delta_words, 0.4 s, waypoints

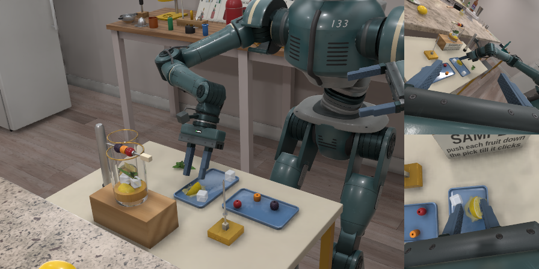R -56 635 1079, -26 86 -44, -86 1 52, 34. L 331 416 1026, -98 20 9, 1 -37 93, 110. Base. Camera 695, -2 44 90, 100 6 0

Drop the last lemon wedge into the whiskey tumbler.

R left 1 down 34 tipaway 0 L right 0 B500500500
